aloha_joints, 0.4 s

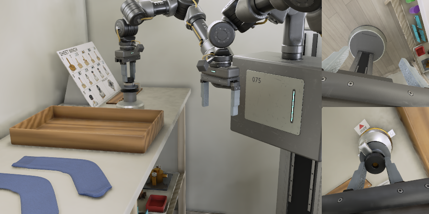R joints 13 133 -20 104 -76 40 166, 276 -630 159, 0 0 -100, 94 35 0, 40. L joints 143 -3 -95 113 -56 45 -143, 314 -44 169, 0 0 -100, 0 -100 0, 110. Torso joints 565. Base. Camera 1045 721 468, -55 -79 -27, -82 57 -2
[2.504, -0.046, -1.659, 1.967, -0.984, 0.784, -2.494, 1.00, 0.230, 2.326, -0.356, 1.813, -1.318, 0.694, 2.890, 0.36, 0.565, 0.000, 0.000, 0.000]

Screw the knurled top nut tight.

[2.505, -0.047, -1.659, 1.966, -0.985, 0.786, -2.495, 1.00, 0.214, 2.365, -0.398, 1.820, -1.246, 0.719, 2.501, 0.50, 0.564, 0.000, 0.000, 0.000]
